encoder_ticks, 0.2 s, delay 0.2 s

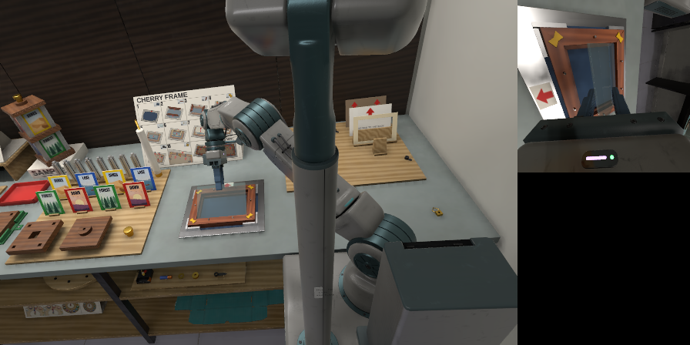R joints -52 53 -20 67 34 94 116, 420 421 85, -58 -2 -82, -82 -2 58, 30. Torso joints 445. Base. Camera -361 178 768, 77 10 -63, 3 -99 -13
1462,2650,1821,2811,2437,3120,3367,30,445,0,0,2048

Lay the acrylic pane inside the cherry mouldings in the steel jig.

1477,2691,1826,2783,2441,3107,3356,30,445,0,0,2048
